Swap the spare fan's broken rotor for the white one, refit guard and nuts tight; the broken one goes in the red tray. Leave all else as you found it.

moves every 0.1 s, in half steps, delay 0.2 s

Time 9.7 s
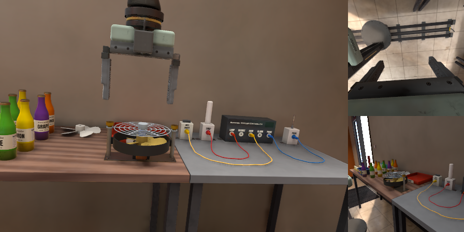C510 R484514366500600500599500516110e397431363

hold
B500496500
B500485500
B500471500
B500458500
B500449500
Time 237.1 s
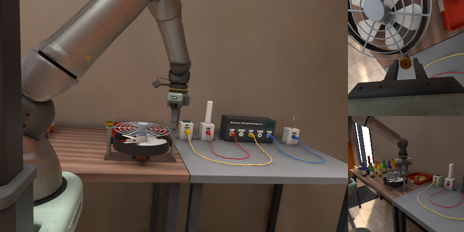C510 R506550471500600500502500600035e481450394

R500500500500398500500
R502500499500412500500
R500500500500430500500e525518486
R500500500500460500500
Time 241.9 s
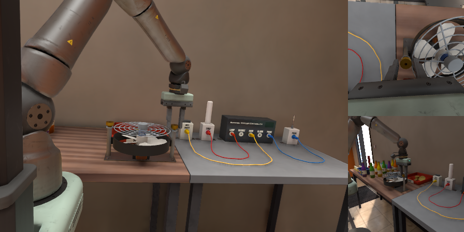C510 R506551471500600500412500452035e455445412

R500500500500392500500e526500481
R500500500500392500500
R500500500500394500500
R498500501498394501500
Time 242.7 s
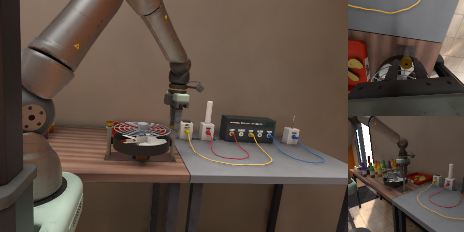C510 R506551471500600500556500417035e464445405

R500500500500392500500
R502500499500394500500
R498500501500392500500
R498500501500392500500
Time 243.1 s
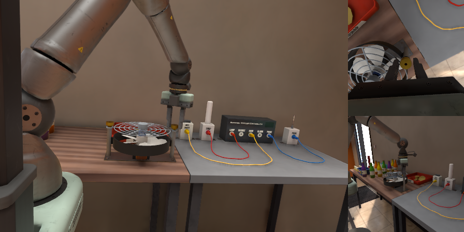C510 R506551471500600500599500486035e469446402

R500500500500394500500
R500500500500394500500e530510480
R500500500500392500500
R502502499500392500500
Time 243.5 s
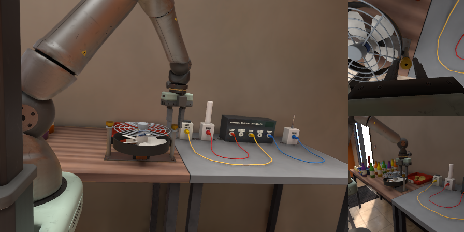C510 R506551471500600500583500555035e473447400

R500500500500394500500
R500500500500394500500
R500500500501392502500
R500500500501392502500
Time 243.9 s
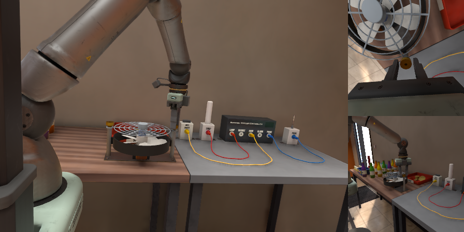C510 R506551471500600500505500600035e481450395

R500500500500396500500e536520481
R498500501500408500500
R500502500500428500500
R500500500500460500500
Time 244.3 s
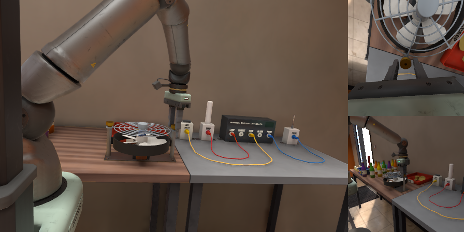C510 R506550471500600500433500574035e488454391

R500500500500488500500
hold
hold
R500500500500516500465
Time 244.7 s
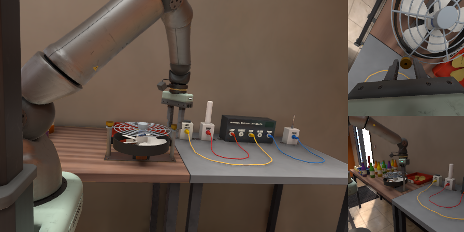C510 R506551471500600500421500561035e489455390

R500500500500538500500
R500500500500568500500
R500500500500594500500
R500500500500606500500
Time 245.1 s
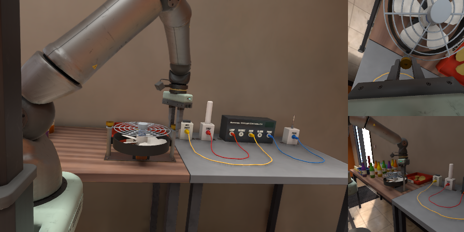C510 R506551471500600500442500581026e487454391

R500500500500608500500
R500500500500608500500e474486515
R500500500500608500500
R500500500500606500500
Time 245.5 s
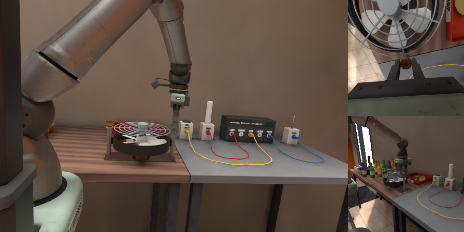C510 R506551471500600500521500598026e480450395

R498500501499606498500
R498500501499608498500
R498500501500608500500
R500500500500606500500e481496512
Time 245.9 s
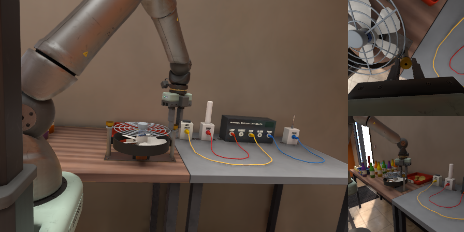C510 R506551471500600500586500551026e473447399

R500500500500606500500
R500500500500608500500
R498500501500608500500
R501500502500608500500
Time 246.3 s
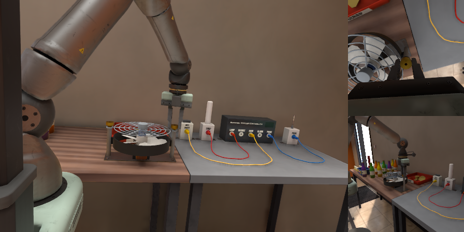C510 R506551471500600500596500470026e468446402

R501500502500606500500
R501500502500606500500
R500500500500608500500
R500500500500608500500e484498512
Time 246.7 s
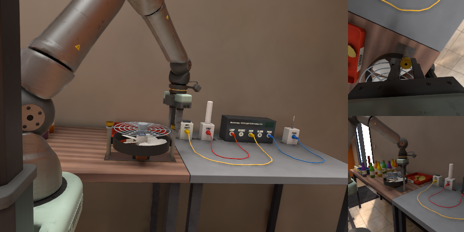C510 R506551471500600500552500415026e464446405

R500500500500608500500
R500500500500608500500
R500500500500608500500
R500500500500606500500
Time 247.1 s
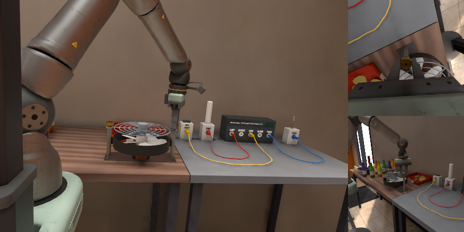C510 R506551471500600500461500408026e459445409

R500500500499606498500
R500500500499608498500e482502513
R500500500500608500500
R500500500500608500500
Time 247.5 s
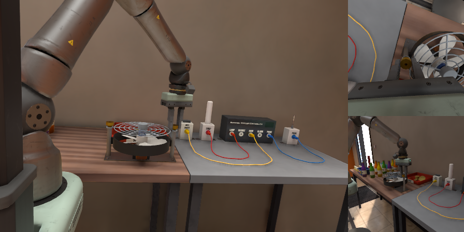C510 R506551471500600500406500466026e454446413

R500500500500604500500
R500500500500590500500
R500500500500570500510
R500500500500526500509
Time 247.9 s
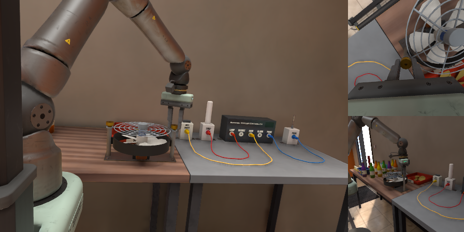C510 R506551471500600500406500535026e450446416

R500500500500478500500
R500500500500434500500
R500500500500404500500e523496480
R500500500500394500500
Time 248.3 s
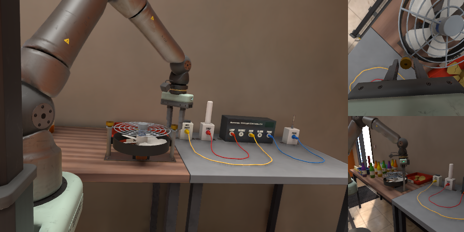C510 R506551471500600500405500532035e450446416

R500500500500392500500
R500500500500392500500
R502498499500392500500
R500498500500392500500
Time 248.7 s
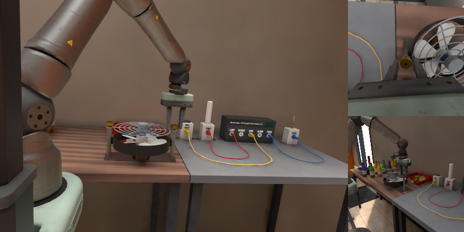C510 R506551471500600500408500461035e454446413

R498500501500394500500e524498482
R500502500500394500500
R502500499500392500500
R500500500500392500500
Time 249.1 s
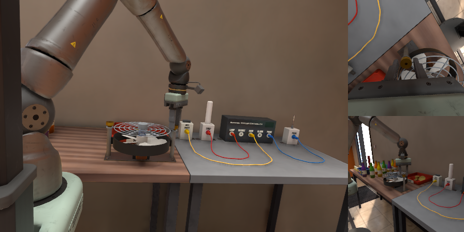C510 R506551471500600500476500403035e460445409

R500500500500392500500
R500500500498392501500
R500500500498392501500
R500500500500392500500e527504482
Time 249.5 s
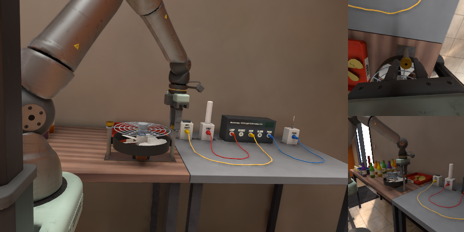C510 R506551471500600500556500417035e464445406

R500500500500394500500
R500500500500394500500
R498500501500392500500
R499500498500392500500
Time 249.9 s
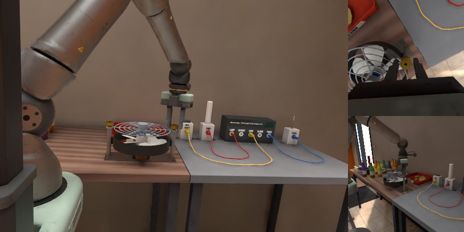C510 R506551471500600500599500486035e469446402

R500502500500392500500
R500502500500394500500e531510482
R500500500500394500500
R502500499500392500500
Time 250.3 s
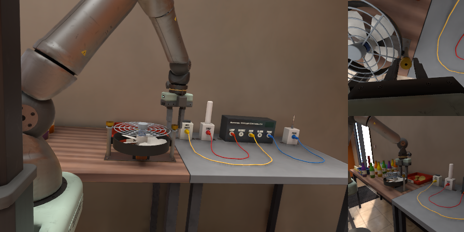C510 R506551471500600500577500564035e475448398

R500500500500392500500
R500500500500392500500
R500500500500392500500
R500500500500394500500e536520481
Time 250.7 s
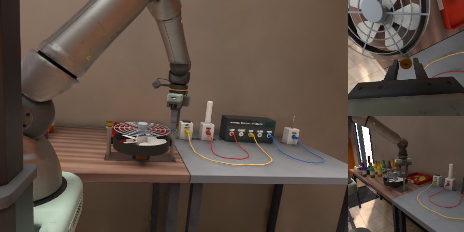C510 R506551471500600500504500600035e481450394

R500500500498396501500
R500500500500410500500
R498500501500428500500
R500500500500458500500
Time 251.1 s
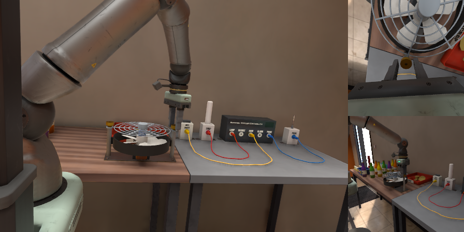C510 R506551471500600500439500579035e486454391

hold
hold
R500502500500518500465
R500502500500538500500
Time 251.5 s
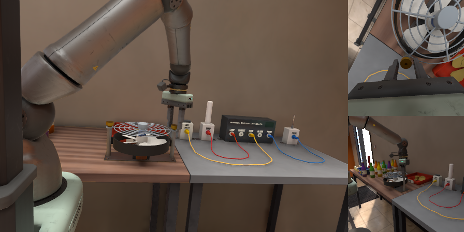C510 R506551471500600500420500561035e489455390

R497500500500568500500
R499500498500594500500
R498500501500606500500
R498500501500608500500e474486515
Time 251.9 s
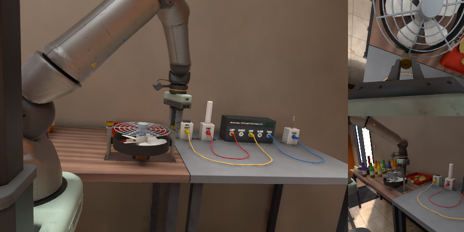C510 R506551471500600500459500591025e485452392

R498500501500608500500
R498500501500608500500
R498500501500608500500
R498500501500606500500
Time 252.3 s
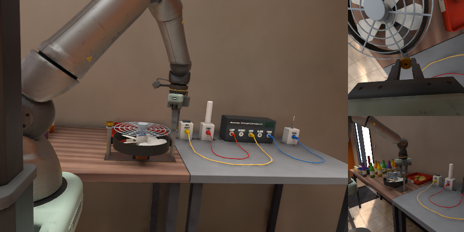C510 R506551471500600500540500591025e478449396

R498500501500606500500
R498500501500608500500
R498500501500608500500e480494513
R498500501500608500500
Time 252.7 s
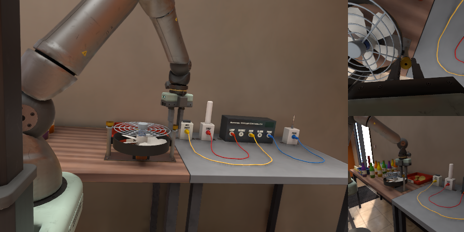C510 R506551471500600500591500542025e473447399

R500500503500608500500
R500500503500606500500
R500500503500606500500
R500498503500608500500
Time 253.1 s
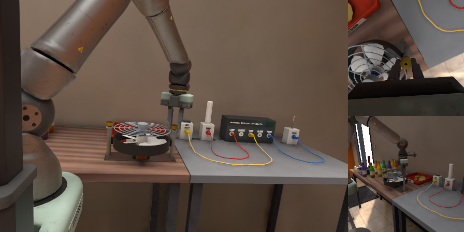C510 R506551471500600500587500451025e467446404

R501498502500608500500
R501500502500608500500e484498512
R501500502500608500500
R501500502500608500500
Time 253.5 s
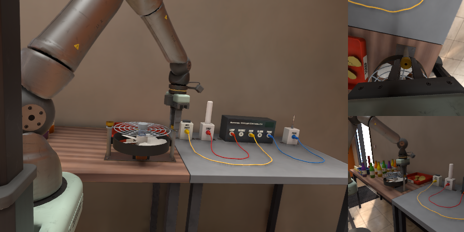C510 R506551471500600500522500403025e462445407

R500500500500608500500
R500498500500606500500
R500498500500606500500
R500500500500608500500
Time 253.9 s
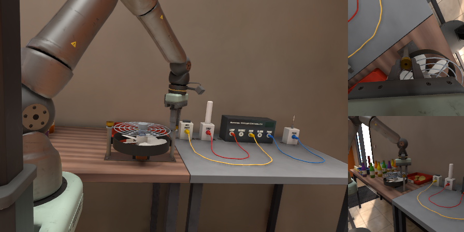C510 R506551471500600500443500418025e457445411

R500500500500608500500e484502512
R500500500500608500500
R500500500500608500500
R500498500500606500500
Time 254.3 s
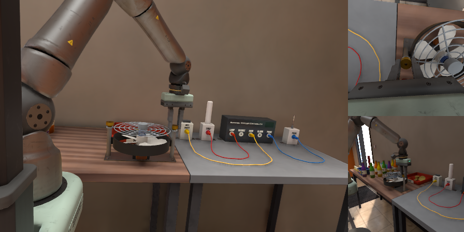C510 R506551471500600500401500487025e453446414

R500498500500592500500
R500498500500570500510
R500498500500528500500
R499500498500482500500
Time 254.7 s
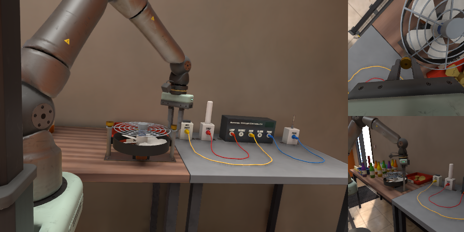C510 R506551471500600500412500548025e449447417

R499502498500442500500
R500500500500414500500e522496483
R500500500500404500500
R500500500500402500500
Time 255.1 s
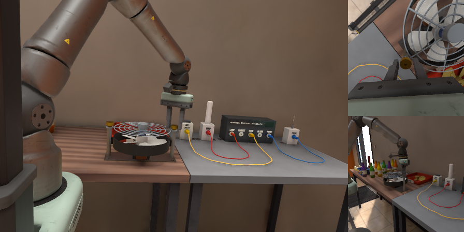C510 R506551471500600500401500517035e451446415

R500500500500402500500
R502500499500402500500
R500500500500402500500
R498500501500404500500
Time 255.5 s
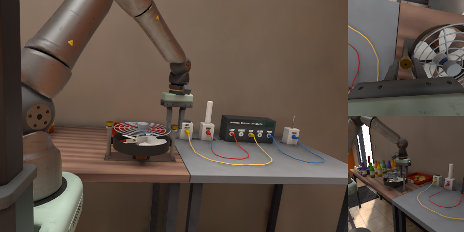C510 R506551471500600500417500444035e455446412

R500500500500402500500e524498482
R500500500500402500500
R502500499500402500500
R500500500500404500500
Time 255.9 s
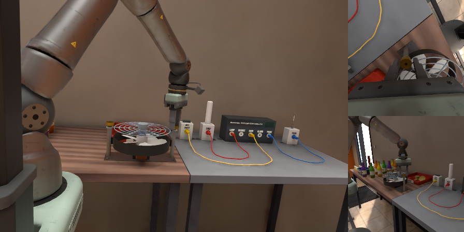C510 R506551471500600500478500402035e460445409

R500500500500418500500
R500500500500436500500
R498500501500464500500
R500500500498488501500
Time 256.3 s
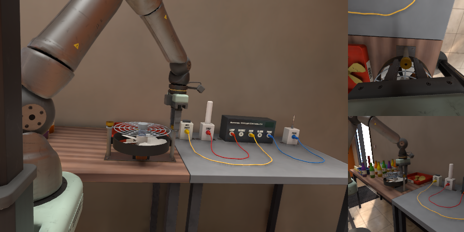C510 R506551471500600500540500408035e463445406

hold
hold
R500500500502500499465
hold
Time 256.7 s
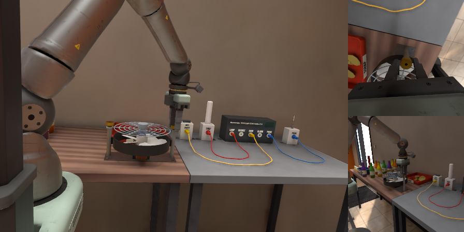C510 R506551471500600500545500411035e463446406

hold
hold
R500500500500508500500
R500500500500542500500
R500500500500576500500
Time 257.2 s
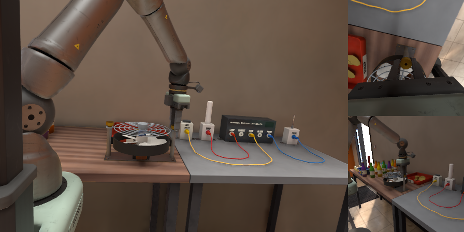C510 R506551471500600500544500410026e463445406

R500500500500578500500
R500500500500572500500e492500506
R500500500501576502500
R500500500501580502500
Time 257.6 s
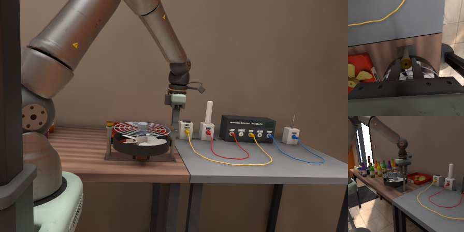C510 R506551471500600500497500400026e460445408

R500500500500580500500
R500500500500580500500
R500500500500580500500
R500500500500572500500
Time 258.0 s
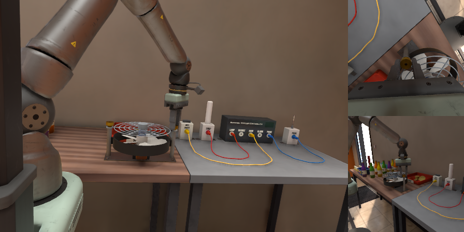C510 R506551471500600500442500418026e457445411

R500500500500546500500
hold
hold
R500500500500524500500
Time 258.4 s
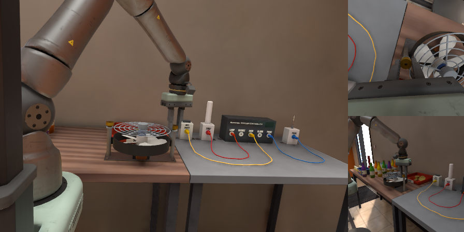C510 R506551471500600501414500449027e455445412

R500500500500546500500
R500500500500552500500
R500500500500548500500
R500500500500530500500
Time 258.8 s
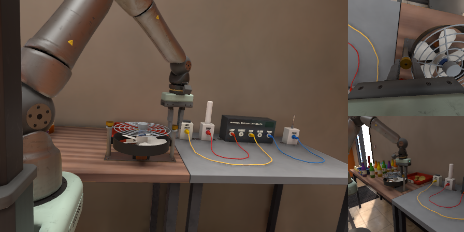C510 R506551471500600501405500469027e453446413

hold
hold
R500500500500500500517
hold
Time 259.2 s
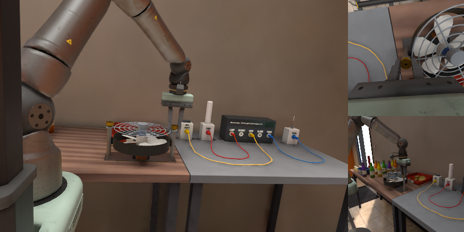C510 R506551471500600501401500488025e452446414

hold
hold
hold
hold
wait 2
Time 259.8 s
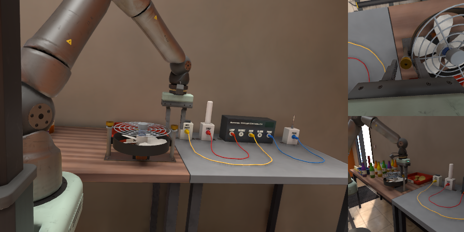C510 R506551471500600501401500488042e452446414

R500496500
R500478500
R503456498500498500500
R513432488500488500500e499482468
R526416475500474500500e504480459
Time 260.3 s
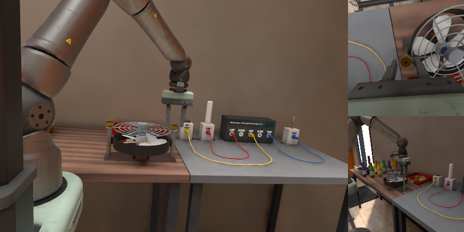C510 R506546471500600501401500487042e451444412

R550426453498452501500e513484458
R569444439500432500500
R579456431500426500500
R573460433500430500500
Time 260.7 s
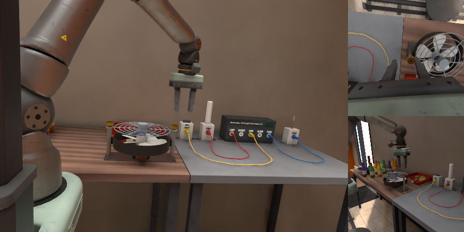C510 R514532463500600500408500460042e453441405

R556470451500446500500
R536480468500464500500
R518490484499482498500
hold
